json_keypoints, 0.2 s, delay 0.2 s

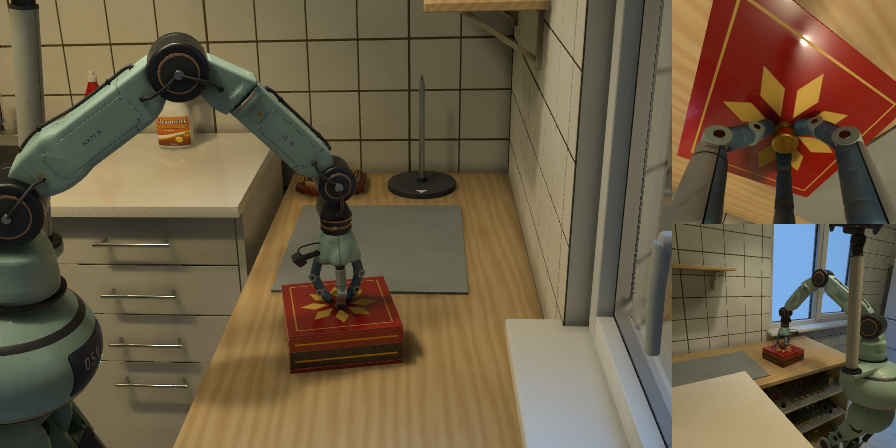R 525 165 95, 0 3 -100, -21 98 3, 25, tips 0 -21 144, 18 10 145, -17 10 145. Base. Camera 682 -1322 876, -10 92 -38, 100 9 -4
{"arm": {"points": [525.4, 162.1, 215.1, 530.1, 143.1, 94.5, 520.7, 187.4, 95.7], "thumb": [0.0, -20.9, 144.4], "index": [18.2, 10.4, 144.9], "middle": [-17.2, 10.4, 144.9]}, "base": [0.0, 0.0, 0.000]}

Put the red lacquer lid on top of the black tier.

{"arm": {"points": [524.7, 161.4, 217.6, 531.5, 132.5, 96.7, 517.9, 196.7, 98.5], "thumb": [0.0, -34.9, 146.7], "index": [24.9, 14.4, 146.4], "middle": [-24.5, 14.2, 146.5]}, "base": [0.0, 0.1, 0.000]}
